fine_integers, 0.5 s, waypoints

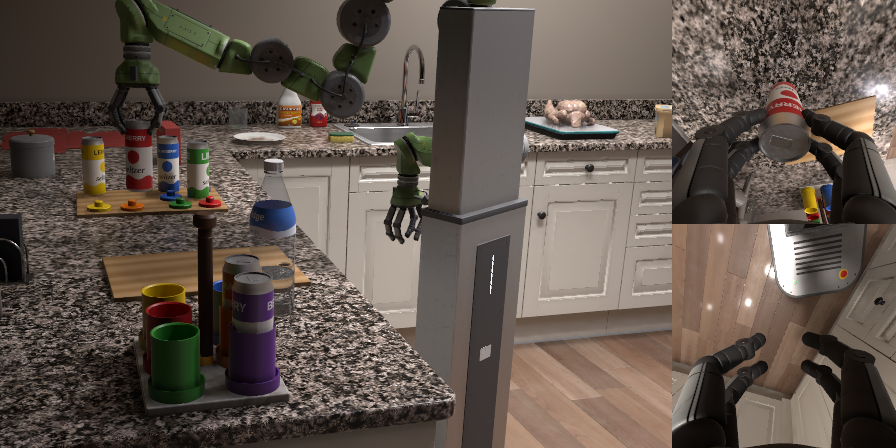R 246 -200 809, 0 0 -100, 12 99 0, 40, tips 18 -28 147, 18 28 146, -18 28 146, -18 -28 146. L 393 582 1169, -9 8 -99, -70 -71 1, 35, tips 19 25 146, 18 -26 146, -18 -28 146, -18 30 146. Base. Camera -1198 1643 1471, 66 -71 -26, -73 -69 3
24605,-19989,80867,1927,31332,-51,3971,1842,-2762,14663,1842,2809,14624,-1842,2810,14624,-1842,-2814,14625,39285,58187,116865,-28662,11811,1708,3454,1877,2484,14566,1842,-2570,14575,-1842,-2828,14598,-1842,2953,14639,0,0,0

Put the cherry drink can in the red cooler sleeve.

24530,-19918,80958,1736,31344,-21,4016,1842,-2780,14667,1842,2841,14631,-1842,2841,14631,-1842,-2842,14631,39346,58203,116972,-28666,11812,1704,1994,1785,932,14068,2042,-70,13675,-1642,-28,13598,-1642,-47,13540,-13179,5866,-75
